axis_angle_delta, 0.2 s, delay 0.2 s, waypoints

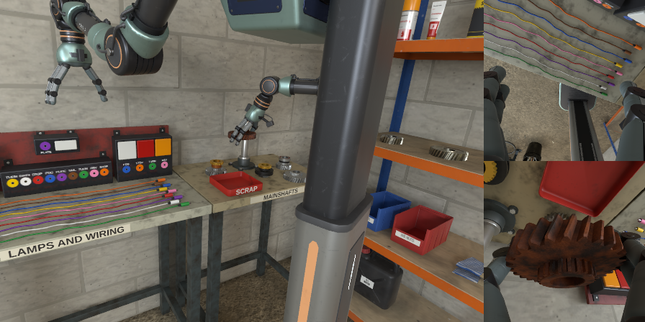R 389 -329 186, 42 8 -90, -13 99 3, 96, tips 0 -57 146, 12 52 146, -12 59 147. L 607 186 340, 0 0 -100, 0 -100 0, 126, tips 0 75 145, 12 -74 147, -12 -74 147. Base. Camera -284 598 449, 56 -77 -30, -80 -60 6

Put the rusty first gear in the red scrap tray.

right position: -2.4 3.2 -6.0; rotation: -0.01 0.16 0.99 12.4; gripper: 8.2; thumb: 0.0 2.7 -0.1; index: 0.0 -2.0 0.0; middle: 0.0 -2.6 0.0
left position: 0.0 0.0 0.0; rotation: -0.69 -0.72 -0.06 0.1
base: 0.0 -0.1 0.0
